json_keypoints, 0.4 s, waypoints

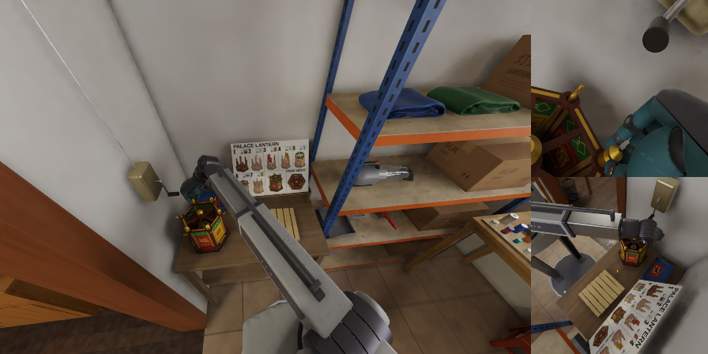R 588 466 212, -2 0 -100, -1 100 0, 2, tips 14 39 121, 24 62 123, 5 51 120, -8 29 64, -17 31 56. Base. Camera 35 166 880, 71 -5 -70, -7 -100 0
{"arm": {"points": [589.8, 466.2, 332.4, 587.9, 455.4, 212.4, 587.8, 477.4, 212.4], "thumb": [14.0, 39.2, 121.2], "index": [24.0, 61.6, 122.7], "middle": [5.4, 50.8, 120.2], "ring": [-7.9, 28.7, 63.8], "little": [-17.4, 30.8, 56.5]}, "base": [0.0, 0.0, 0.000]}

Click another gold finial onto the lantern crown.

{"arm": {"points": [589.6, 465.7, 336.2, 587.9, 455.5, 216.2, 587.7, 475.5, 216.2], "thumb": [19.1, 53.0, 115.3], "index": [21.3, 48.2, 118.6], "middle": [6.1, 53.2, 121.3], "ring": [-7.9, 29.1, 62.9], "little": [-16.1, 31.0, 57.7]}, "base": [0.0, -0.1, 0.000]}
